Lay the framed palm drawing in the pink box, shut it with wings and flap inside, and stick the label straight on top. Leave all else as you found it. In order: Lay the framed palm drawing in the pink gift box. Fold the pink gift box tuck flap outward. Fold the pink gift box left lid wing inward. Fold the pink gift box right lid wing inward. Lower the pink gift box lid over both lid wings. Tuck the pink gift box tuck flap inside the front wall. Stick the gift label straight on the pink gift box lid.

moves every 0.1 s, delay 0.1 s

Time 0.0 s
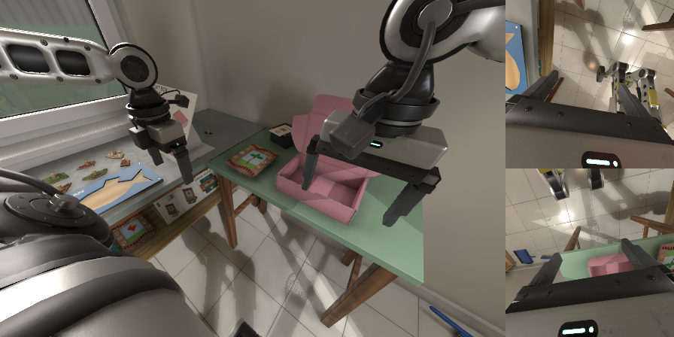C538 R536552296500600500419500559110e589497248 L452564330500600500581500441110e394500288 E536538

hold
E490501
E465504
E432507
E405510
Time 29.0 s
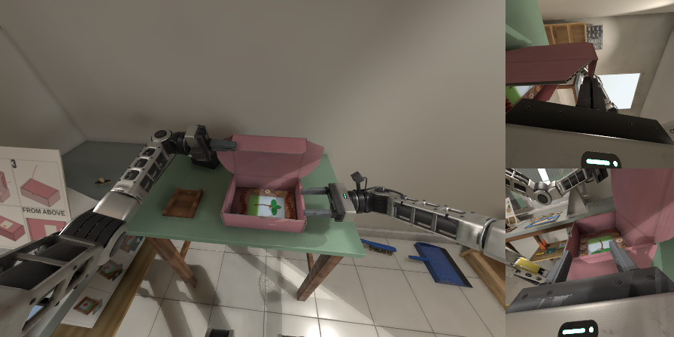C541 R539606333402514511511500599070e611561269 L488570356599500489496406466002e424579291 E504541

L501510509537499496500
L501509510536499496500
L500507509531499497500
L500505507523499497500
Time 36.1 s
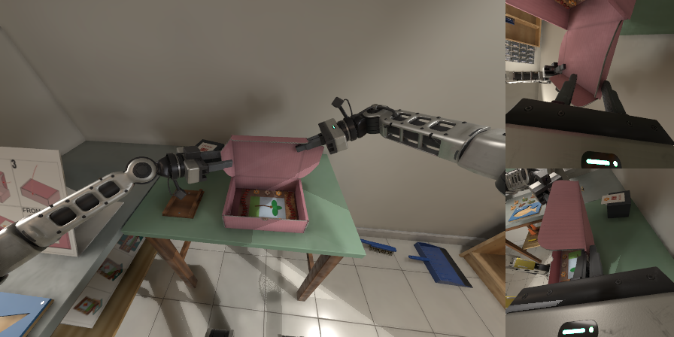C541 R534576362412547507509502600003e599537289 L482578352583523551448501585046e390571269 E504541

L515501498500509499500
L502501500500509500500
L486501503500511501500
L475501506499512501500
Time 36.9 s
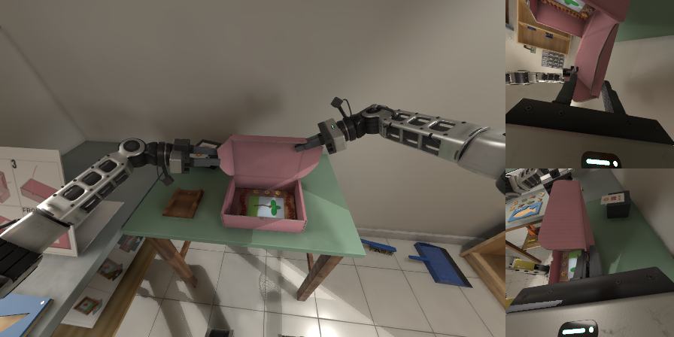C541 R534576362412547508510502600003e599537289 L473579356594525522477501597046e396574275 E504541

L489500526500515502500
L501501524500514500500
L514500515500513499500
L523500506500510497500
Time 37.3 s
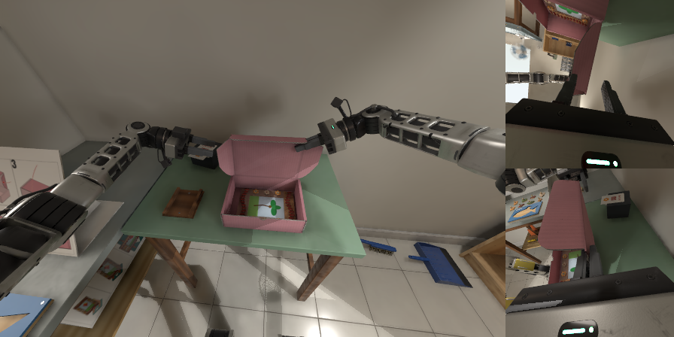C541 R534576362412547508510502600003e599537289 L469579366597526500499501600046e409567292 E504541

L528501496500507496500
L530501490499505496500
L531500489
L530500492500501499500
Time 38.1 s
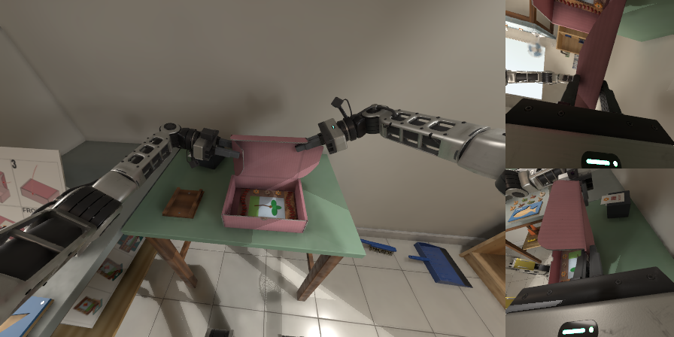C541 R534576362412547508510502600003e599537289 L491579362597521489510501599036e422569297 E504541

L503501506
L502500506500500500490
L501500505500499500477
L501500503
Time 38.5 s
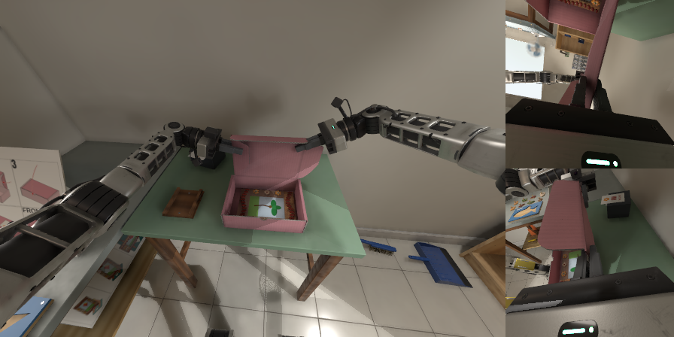C541 R534576362412547507509502600003e599537289 L492579365597521490510501599007e425567299 E504541

L501500502
L501500502
hold
hold
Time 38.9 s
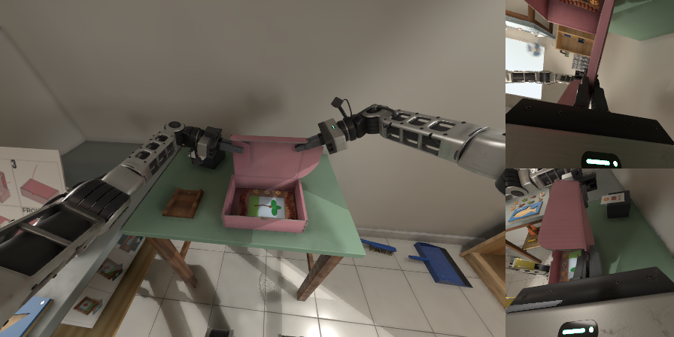C541 R534576362412547507509502600003e599537289 L493579365597521489511501599007e426566300 E504541

hold
R499500500500501500540
R499500500500501500540
R500500500500500500526
hold
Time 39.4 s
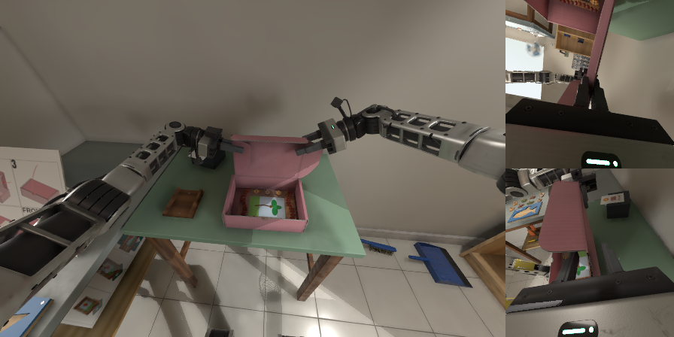C541 R534576362412547508510502599043e599537289 L493579365597520490510501599007e426567300 E504541

hold
R502501500500501500500
R506501499500503501500
R512501497501507502500
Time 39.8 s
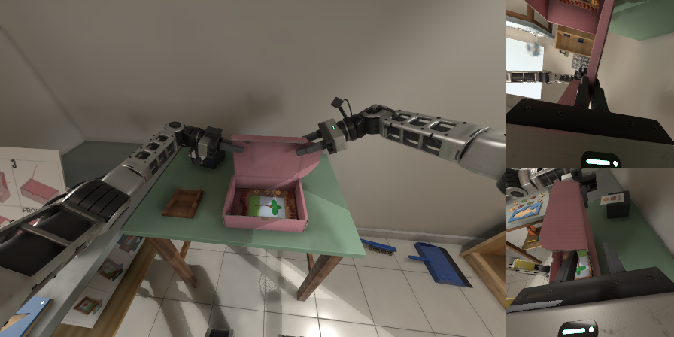C541 R534576362412547509511502599046e599537289 L493579365597520490510501599007e426567300 E504541

R518501495501512504500
R524503494501516505500
R525505495502520506500e531503467
R521505497503522507500
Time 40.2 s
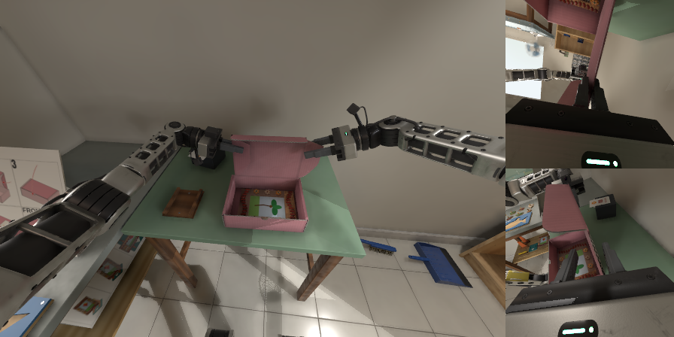C541 R543577360413541526529502596046e609538280 L493579365597520490510501599007e426567300 E504541

R515505497503523506500
R510504497502524503500
R506503494501522501500
R502501490500517501500
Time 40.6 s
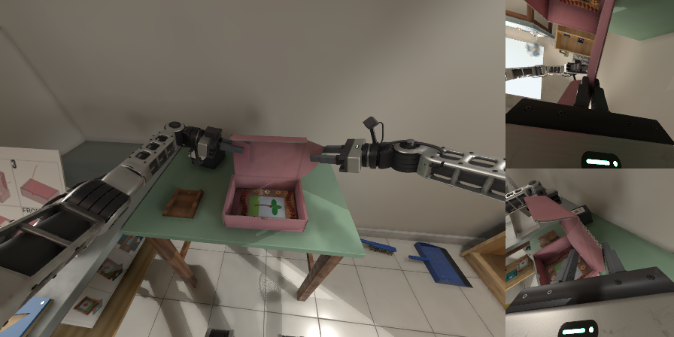C541 R548579359425534556560501580046e619540266 L493579365597520490510501599007e426567300 E504541

R497500487500511501500
R493500484502505502500
R489500482503501503500
R485500482504499504500
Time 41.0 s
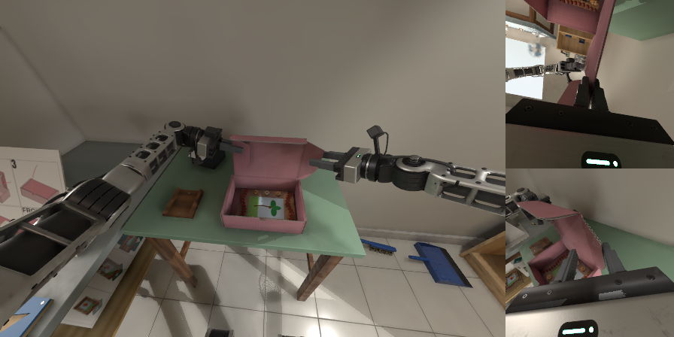C541 R547579353433531567571501570047e623539260 L493579365597521488512501599007e426566300 E504541

R480500483504497505500
R476500487504495505500
R473500491503492504500
R473500496502490502500
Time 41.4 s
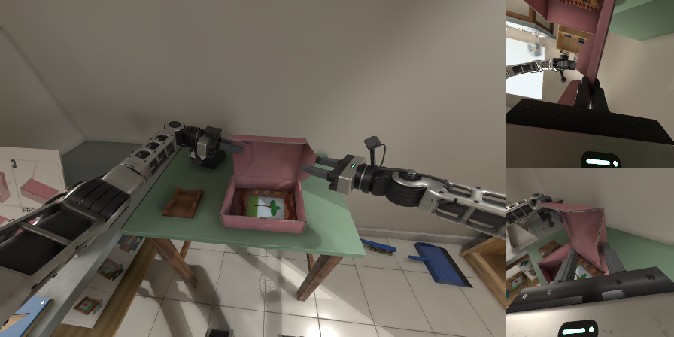C541 R540579347429523566568502573046e623547256 L492579365597521489511501599007e426566300 E504541

R480500500501490501500 L502501501500499500500
R494500500500491501500
R509500499500491500500
R523501500500489499500
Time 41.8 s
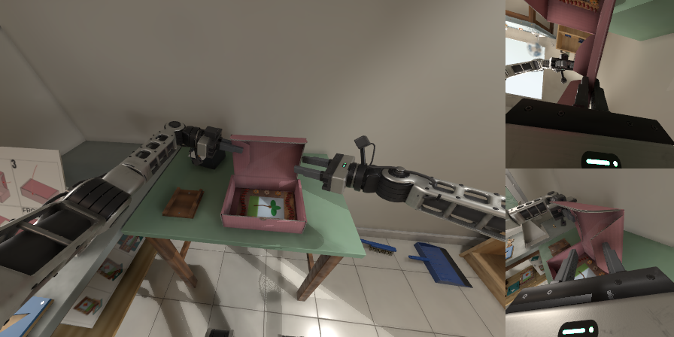C541 R535579346421521557558502581046e621550259 L493579365597521489511501599007e426566300 E504541

R532501503499487499500
R537501507498486498500e499493506
R535500512498485497500 L500500500
R530499519499485496500
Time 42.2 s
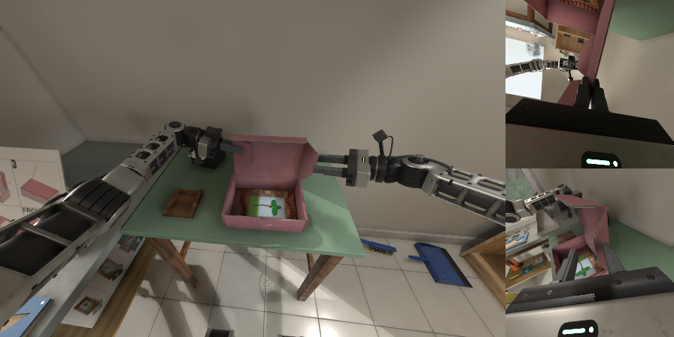C541 R548579348412524540542502591046e621549259 L493579365597520490510501599007e426566300 E504541

R520501523499485497500
R507501525499485499500
R493501521500486501500
R481500512501489503500
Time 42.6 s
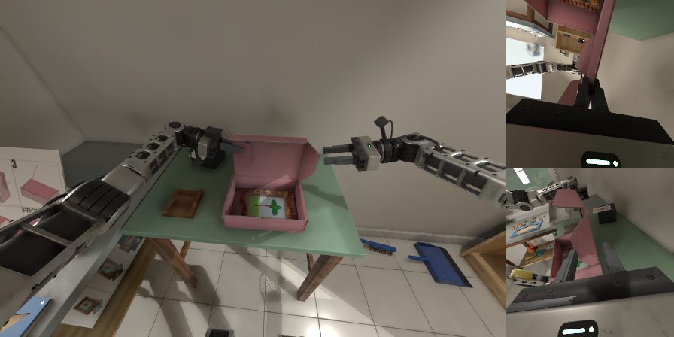C541 R555579357406527520521502598046e612549273 L493579365597520490510501599007e426567300 E504541

R473500503501492504500
R469500497500495504500
R468500495500497503500
R468500496501498502500
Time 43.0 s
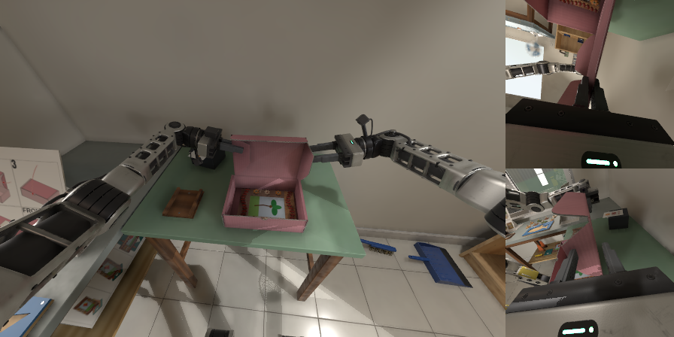C541 R543579358403522509510502599046e602552283 L493579365597520490510501599007e426566300 E504541

R471500498
R476500500
R482500502499500500489
R490501505
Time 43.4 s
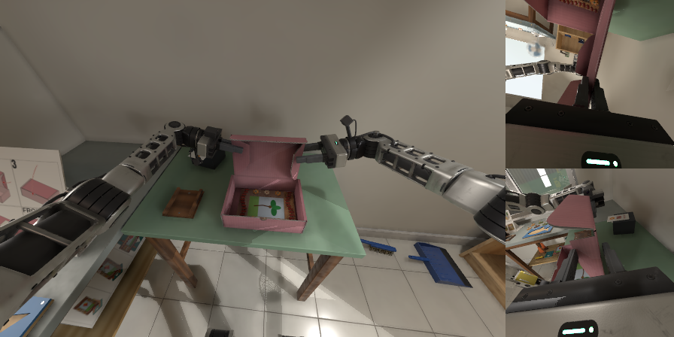C541 R533579358402520508508501600046e600554284 L492579365597521489511501599007e426566300 E504541

R497501507500501500481
R500500506
R500500505500500500490
R500500504500500500490
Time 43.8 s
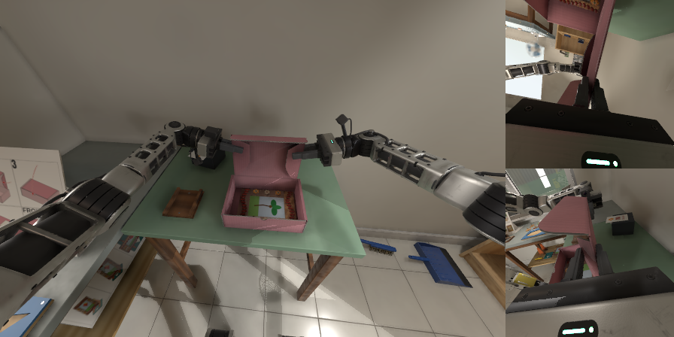C541 R531579360402520509509502600014e598554286 L493579365597521489511501599007e426566300 E504541

R499500503500500500493
R499500501500500500493
hold
R500500500
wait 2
R500500499
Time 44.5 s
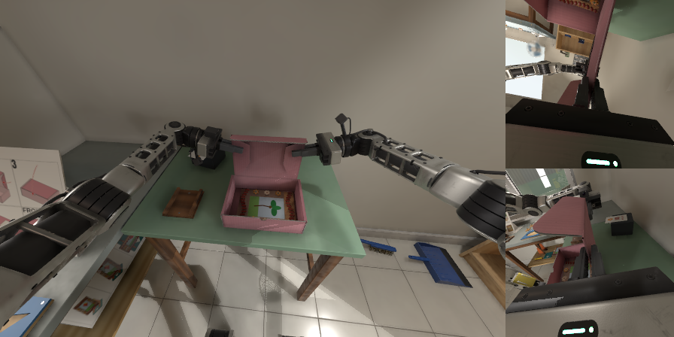C541 R531579361402520508509502600008e596554287 L493579365597521489511501599007e426566300 E504541

R500500498500500500505
R501500496
R503500494500501500518
R506500492e512496493
